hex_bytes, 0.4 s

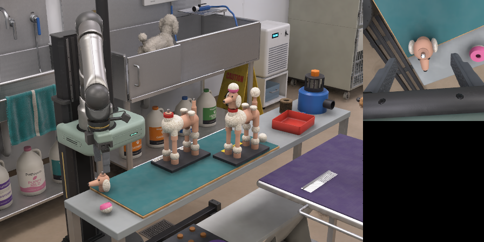R -261 759 1543, 0 100 0, 43 0 -90, 80. Base. Camera 867, 0 37 93, 100 1 0

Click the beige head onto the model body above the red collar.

8057FBA2680080080044B800800800
